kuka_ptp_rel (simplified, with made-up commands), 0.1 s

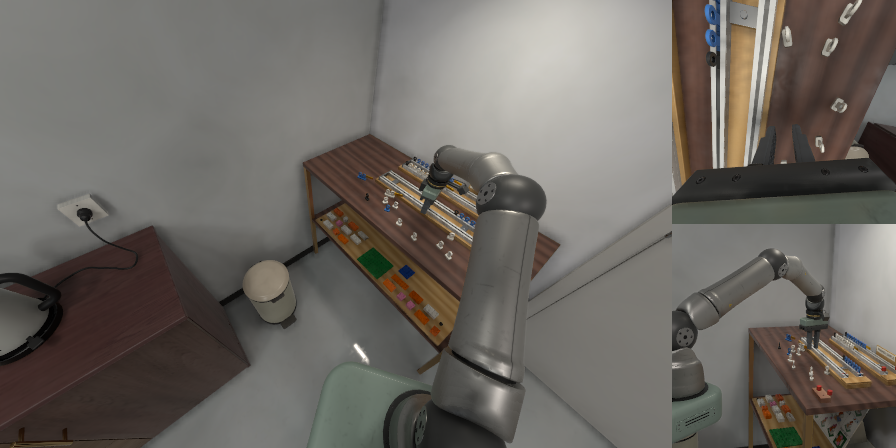R joints 9 59 21 61 -19 62 -59, 719 14 897, 1 1 -100, -94 35 -1, 22. Torso joints 536. Base. Camera 8 171 1545, 63 18 -75, 27 -96 0

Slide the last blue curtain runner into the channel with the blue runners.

PTP_REL {A1 -2.29, A2 1.69, A3 0.18, A4 -3.16, A5 -0.12, A6 1.90, A7 0.13}
